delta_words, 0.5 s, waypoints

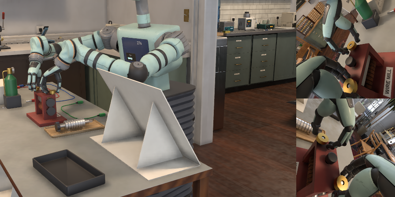R -494 360 1593, 0 100 1, -15 1 -99, 30, tips 13 18 104, 19 62 106, 4 60 105. L -408 359 1532, 1 100 -1, 100 -1 -2, 31, tips 12 -17 104, 18 -61 105, 3 -60 105. Base. Camera 496, 0 25 97, 100 0 0

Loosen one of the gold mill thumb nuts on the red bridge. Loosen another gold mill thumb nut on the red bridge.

R up 1 cw 58 tipleft 1 open 1t500500500i499500500m500502501 L right 1 near 1 tipaway 1 cw 55 close 1t500500500i500500500m500500500 B500500500
